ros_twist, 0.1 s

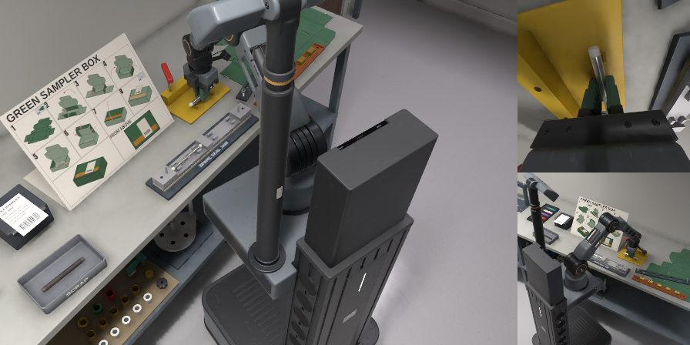R 549 -35 41, -1 0 -100, -95 -31 1, 11. Base. Camera -544 569 1168, 50 -38 -77, -59 -81 2

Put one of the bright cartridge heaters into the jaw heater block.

twist: {linear: {x: -0.092, y: 0.020, z: 0.087}, angular: {x: 0.07, y: 0.01, z: -0.04}}
gripper: {position: 0.000}
cmd_vel: {linear: {x: 0.000, y: 0.000}, angular: {z: 0.00}}
